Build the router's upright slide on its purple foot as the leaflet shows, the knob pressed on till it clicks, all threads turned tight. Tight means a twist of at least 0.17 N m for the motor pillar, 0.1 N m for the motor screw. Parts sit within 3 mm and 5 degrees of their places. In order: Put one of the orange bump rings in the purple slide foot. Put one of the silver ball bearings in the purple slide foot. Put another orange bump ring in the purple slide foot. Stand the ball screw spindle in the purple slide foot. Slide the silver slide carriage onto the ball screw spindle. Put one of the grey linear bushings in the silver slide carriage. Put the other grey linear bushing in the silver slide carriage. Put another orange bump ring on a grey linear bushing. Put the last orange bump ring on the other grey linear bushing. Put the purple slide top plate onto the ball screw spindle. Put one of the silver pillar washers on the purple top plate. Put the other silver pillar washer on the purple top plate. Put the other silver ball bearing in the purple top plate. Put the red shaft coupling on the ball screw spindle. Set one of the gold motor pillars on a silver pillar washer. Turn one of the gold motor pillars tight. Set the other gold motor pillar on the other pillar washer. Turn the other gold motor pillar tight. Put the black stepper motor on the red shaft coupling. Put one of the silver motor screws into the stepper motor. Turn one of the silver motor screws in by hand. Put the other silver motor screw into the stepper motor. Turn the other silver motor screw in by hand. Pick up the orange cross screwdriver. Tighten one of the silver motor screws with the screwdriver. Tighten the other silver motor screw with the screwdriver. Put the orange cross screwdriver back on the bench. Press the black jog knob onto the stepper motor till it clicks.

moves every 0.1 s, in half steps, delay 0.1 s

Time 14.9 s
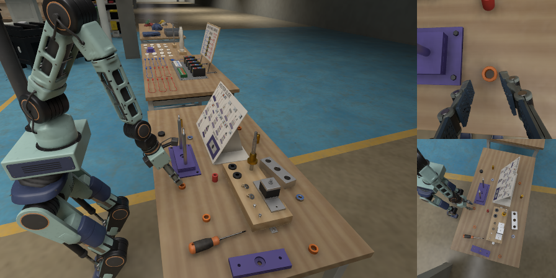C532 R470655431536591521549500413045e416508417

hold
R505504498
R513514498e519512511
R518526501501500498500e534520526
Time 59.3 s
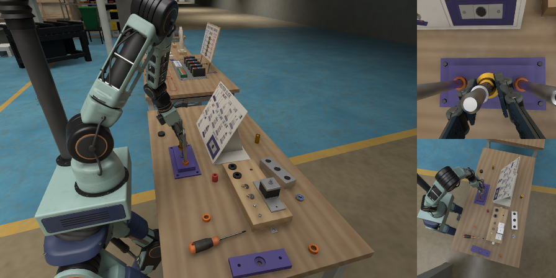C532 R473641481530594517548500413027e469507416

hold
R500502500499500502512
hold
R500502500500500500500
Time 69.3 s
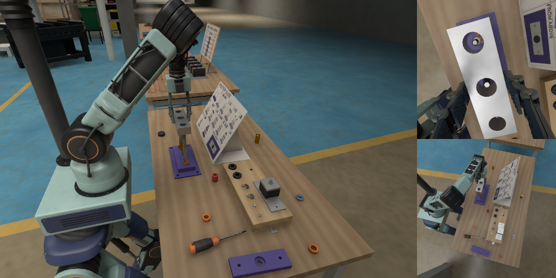C532 R473614481501600499597499524055e485514400

R498564499
R500542500
R501520498
R498504499
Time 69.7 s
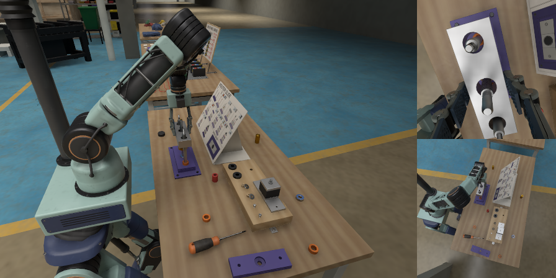C532 R473629481501600499597499524055e489520405

R498496499
hold
hold
hold
R500506500
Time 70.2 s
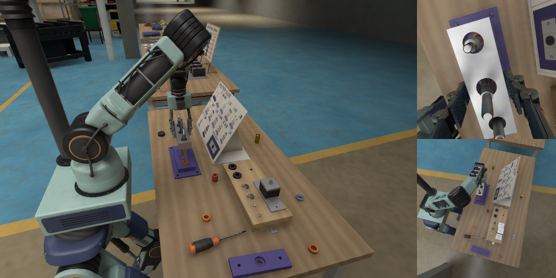C532 R473630481501600500597499524055e489520406

R500518500498500499500
R500528500
R500532500500500500500
R499530497
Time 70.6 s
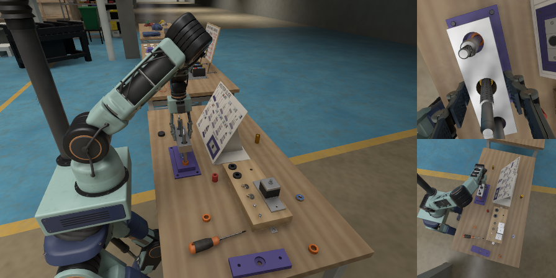C532 R473635481501600499597499524055e489522408

R501526498
R500512500
hold
hold
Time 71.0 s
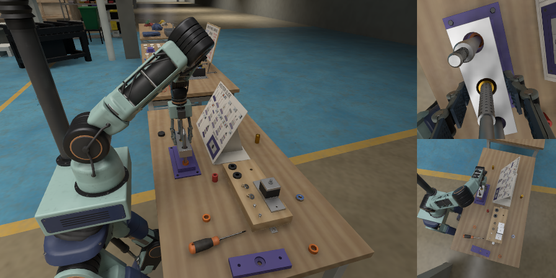C532 R473641481501600499597499524055e491524410

R500502500500500500512
hold
hold
hold
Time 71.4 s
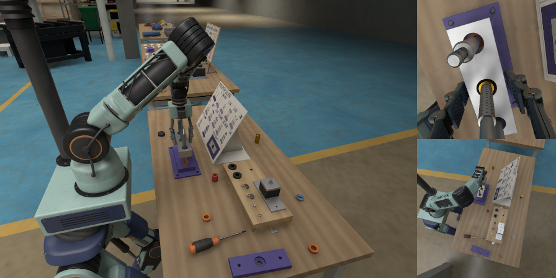C532 R473641481501600499597499524066e491524410

hold
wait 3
R499484497e500496491
R500468496e498488483
R504464484e493480471
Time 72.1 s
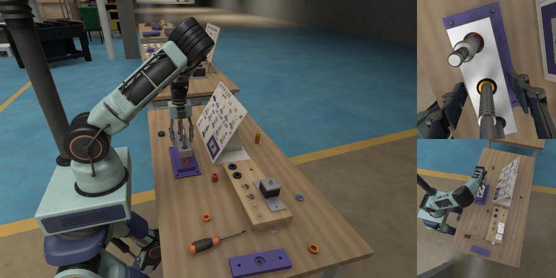C532 R473641481501600499597499524068e491524410

R510466466e492474457
R517468436e489468432
R524470411e486464410
R528478396e483466399
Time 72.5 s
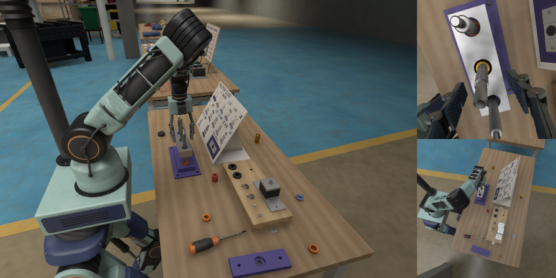C532 R475632474501600499597499524068e489518400

R530486393e479472397
R537496400e481484402
R550504409499500502485
R565512433
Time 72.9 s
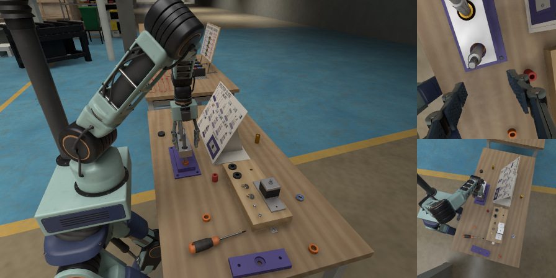C532 R482629451501600500597499524068e484512377

R577520460
R588528489
R595534514e550550509
R596538533e558560528
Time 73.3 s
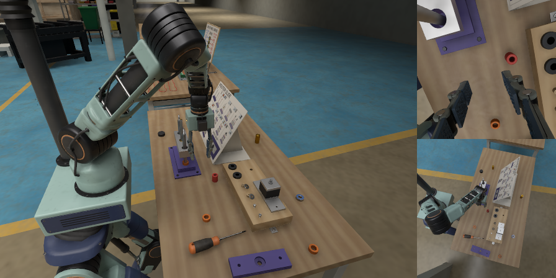C532 R498633441500600500597500524053e487517368

R595542543e556562540
R594542550501500498500
R589542549
R575540542
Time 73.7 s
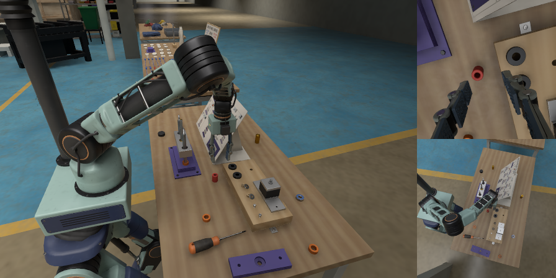C532 R518642449499600499597501524053e499531375

R552534529
R526518515
hold
hold
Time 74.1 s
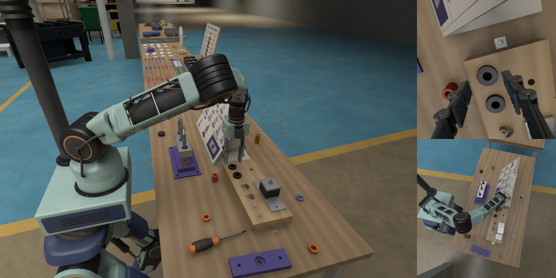C532 R530649455499600499597501524053e505539381

hold
R501516503e506512501
R501532503e510522503
R499536502
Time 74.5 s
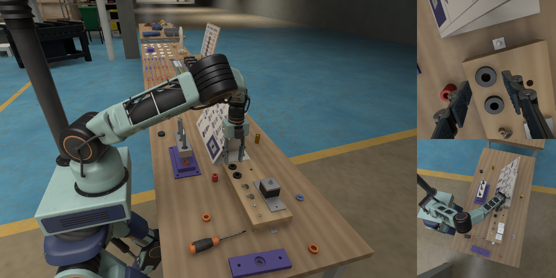C532 R530650455500600500597500524053e505540382

R499528502
R497514501
hold
R501500498
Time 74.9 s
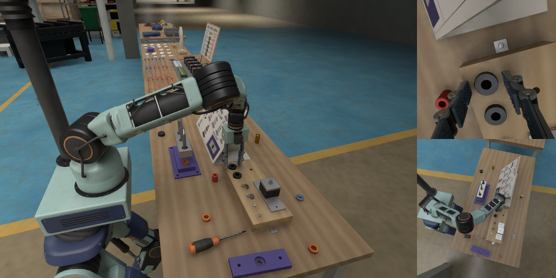C532 R530656455500600500597500525053e506543383

R501500498500500500472
hold
hold
hold
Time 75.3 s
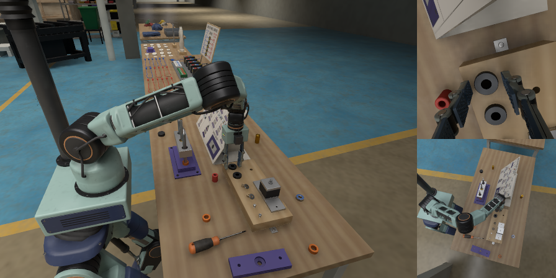C532 R530656455500600500597500524046e506543383

hold
hold
hold
hold
R501480503
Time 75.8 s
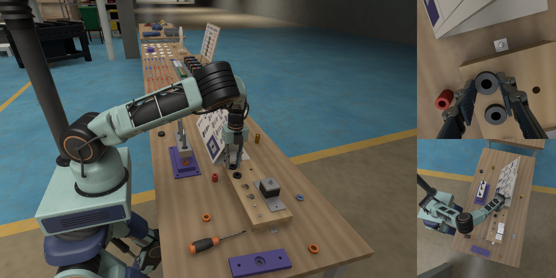C532 R530656455500600500597500524036e506543383

R501458503
R500442500
R497434501500502500500e484468487
R490418501500504500500e478460486
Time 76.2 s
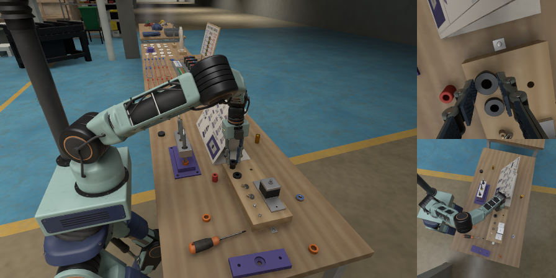C532 R530648455500600500597500524035e504539382

R483404502500506500500e471450486
R469400506500510500500e465444490
R455406507499512502500e462444495
R439416512499512502500e460444498
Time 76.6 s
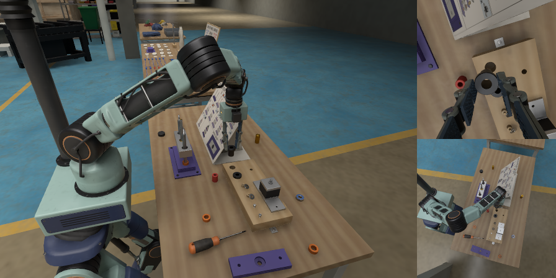C532 R526629456501600501598499520035e498528379

R426426514499512502500e458446502
R414438514497512501500e456450505
R407448515499512502500
R399456517499512502500
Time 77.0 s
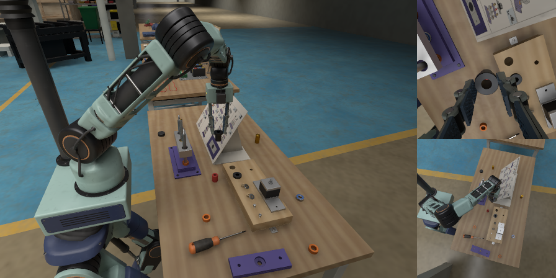C532 R511612459501600500599499511035e489516378

R399462517499512502500
R400464520499510502500e456464512
R405468518499510502500e462470511
R426480514
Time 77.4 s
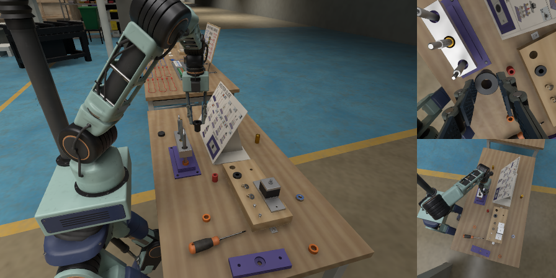C532 R489603463501600499600499502035e478506381

R449492509501502503500
R475498504501502503500
hold
hold
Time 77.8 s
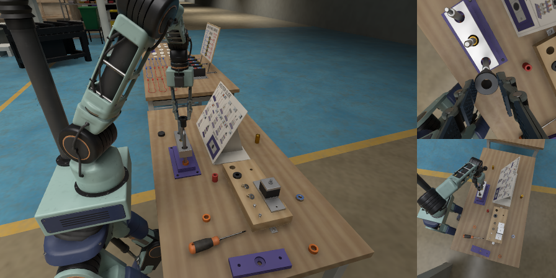C532 R477600465500600499600500499035e473503383

hold
R502506501
R502516501
R500530500
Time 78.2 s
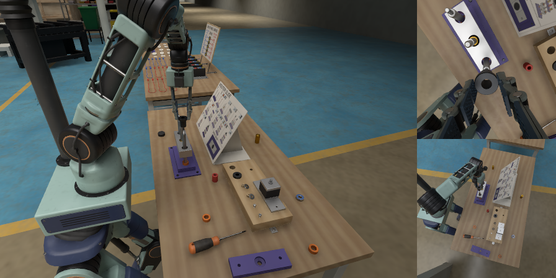C532 R477601465500600499600500498035e473503383

R500540500
R500536500
R500530500
R500534500
